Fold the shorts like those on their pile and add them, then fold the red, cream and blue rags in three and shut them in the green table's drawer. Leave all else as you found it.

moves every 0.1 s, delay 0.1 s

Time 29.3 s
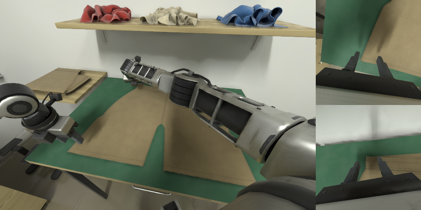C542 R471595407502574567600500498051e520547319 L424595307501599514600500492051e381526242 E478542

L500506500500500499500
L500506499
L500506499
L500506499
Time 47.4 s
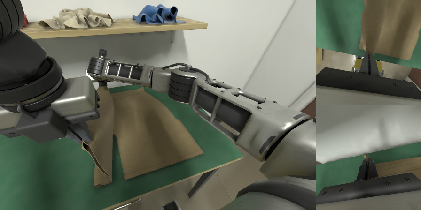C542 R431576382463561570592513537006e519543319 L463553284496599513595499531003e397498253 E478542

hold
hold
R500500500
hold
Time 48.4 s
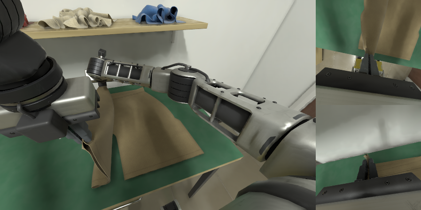C542 R430576382463561570592513537006e519543319 L463553284496599513595499531003e397498253 E478542

R512501504499501502500 L518502506501502499500
R516502505 L524503508501502498500
R519502505499501502500 L529505509501502498500
R520502506499501503500 L531506509502502498500
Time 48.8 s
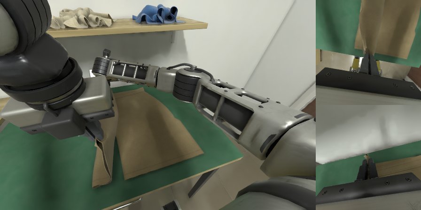C542 R435576383463561570592515536006e524544321 L470554286498599514596498529003e402498259 E478542

R519503506 L531508509502502497500
R519503506500501502500 L530509509502502497500
R518504506499502502500 L529510509501502497500
R518504506499502503500 L529510509501503497500e523501514
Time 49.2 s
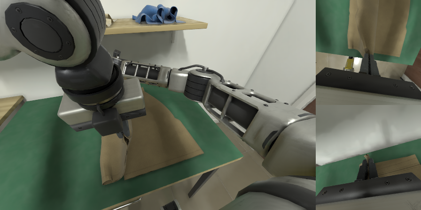C542 R443577386461560570592518535006e532546323 L483557290502599516596494527003e411498267 E478542

R518505505498501503500 L529511508502503497500e522502513
R518505505497500503500 L528512508503503497500e521505513
R517507505496500502500 L527515508502502497500e520508513
R516508506496501502500 L526517508502502496500e519508511
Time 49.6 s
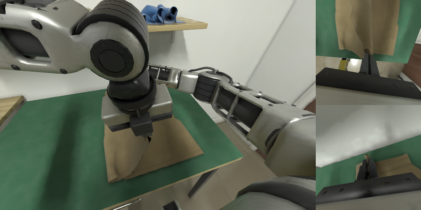C542 R451579388460560569592523533006e540548324 L495562294506598519597490522003e421500273 E478542

R515508505496501503495 L526519507502503496500e519511511
R515507505497501503500 L526520507502503496500
R515508505497500502500e513501501 L525520507502502497500
R515509506496500502500e512500501 L524520507502502497500
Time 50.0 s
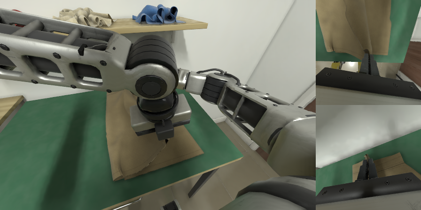C542 R457583390458563566591528530004e546549325 L506570297512597521597484519003e429504278 E478542

R514509505496501503500e512502500 L525521507502502497500
R514510505495501503500 L524521507502502497500
R514510505495501503500 L523522506502502497500
R513510505495500503500 L522523506501501497500
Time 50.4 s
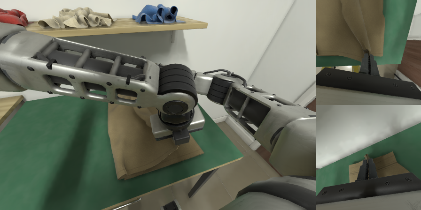C542 R463587392457565562590533528004e551550325 L517579300516596523597480516003e438510282 E478542

R512511504495500503500 L521524506501501498500
R510512504495500503500 L518524505501501498500
R508513503496501502500 L515524504
R507512503497501502500 L512523503e514510502
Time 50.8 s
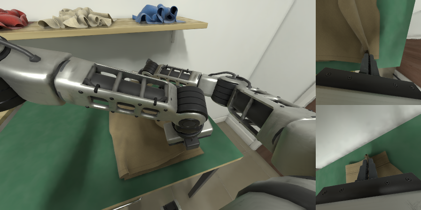C542 R468591394454568558589539525004e555552324 L525589302519595524596477514003e445517284 E478542

R506510502497500502500 L508519502e512507501
R504507502 L505513501e507507501
L502506500
L501502500
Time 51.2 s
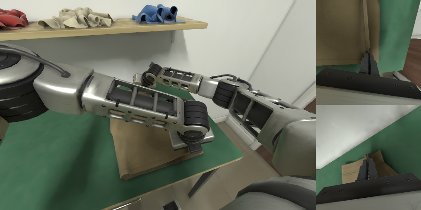C542 R471596395452569555588542523004e556553324 L529597304520595524596477514003e450521285 E478542

hold
hold
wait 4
R500502500500500500510 L501502499500500500505
R501504500 L503503499501500500508
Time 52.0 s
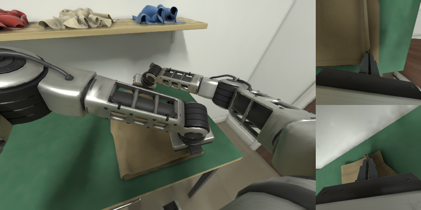C542 R471596395453569555588542523004e556554324 L529598304520595524596476514003e451522285 E478542

R503504501 L504503500
R504502501499500500510 L504502501500500499510e500509501
R505500502 L504501501500501498500
R506500502500500500511 L504500501500501497509
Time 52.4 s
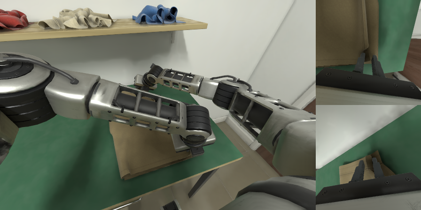C542 R472597395452569554588542523024e556554323 L531599303521595524596475513021e452524285 E478542

R507498502 L505498502501501497500
R508497502 L505497502501500497500
R508492502501501499500 L502492501
R508487500502501498507 L499485499500500500508
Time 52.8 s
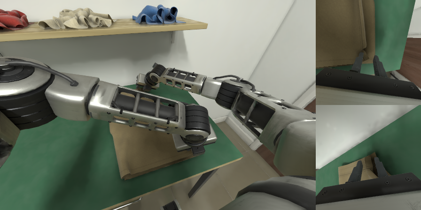C542 R475596396453569555588542523035e559554323 L533598304525593525595471512030e451525285 E478542

R510479497504501497500 L496474498
R516473496505501495504 L493467497500500500505
R520473493503500494500 L488468497500499501500
R523479491501500493503 L483473496499499503503
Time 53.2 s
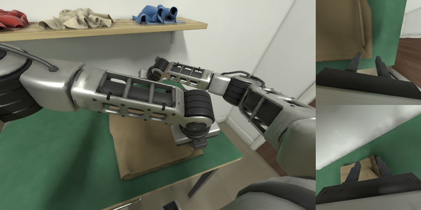C542 R481587395457568559590536524046e564551324 L531587303525593526595471512043e448520285 E478542

R526484489500499493500e522485498 L475477496499498504500e482482495
R529487487499498492503 L469479496499497505504e477480493
R532488486498498492500 L462481495499497505500e473483492
R533490484498498492503 L457482495498497505504e467485490
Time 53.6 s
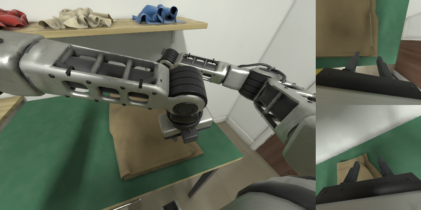C542 R492580390464573559593526525052e573544323 L519577301518595525596477516050e440512283 E478542

R534492483498498493500 L453484496498497505500
R534493482498497492500 L451487496499497505503
R533493483498498492500 L449490497499497505500
R532493483498498492505 L449492497498497506503
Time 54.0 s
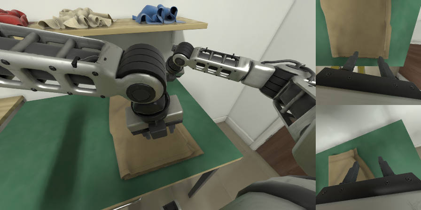C542 R507576383470578556595516528055e585541319 L499571299511596524597484520057e425507277 E478542

R530494483497498493500 L450494497498497506500
R527494482497498493500 L453497497499498505500e467495478
R524494483496499494500 L454499499500498504500
R523494483495499495504 L456500500500498503504
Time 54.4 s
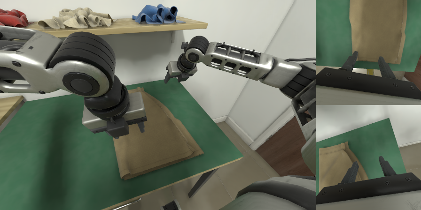C542 R519573375477582552595507530060e594537314 L479568298503597523597491524060e409505269 E478542

R522495483494500496500 L456500500500498503500
R521495484494500496500 L456500501500498503500
R520495484494500497500 L456500501501498503500
R520496483494499497503 L456500502501498503504
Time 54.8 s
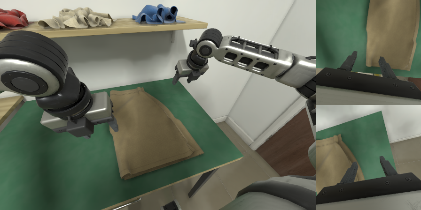C542 R528571368482587545595504530064e600535309 L460568298499597524596495526064e396506258 E478542

R519496483493500496500 L456500503501498503500e478504471
R517496484494500496500 L456500504500498503500e479504471
R515497485494500496500 L458500504500498503500e483505474
R514498486495500496503 L462500503500498502500
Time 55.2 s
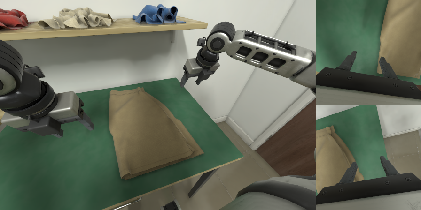C542 R536569361486592538595502530067e604533305 L441568299495597524596498529068e386509246 E478542

R510499489496500497500 L471500502501498502500
R506499492497500499500 L480500502501499501503
L490500501500500501500
hold
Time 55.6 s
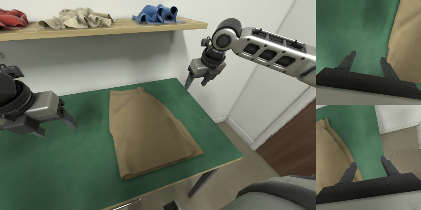C542 R540568357489594533595500530070e606532303 L430568300493597525595499531071e382512238 E478542

hold
hold
hold
hold
R499500500500497499500 L502500503500502500500
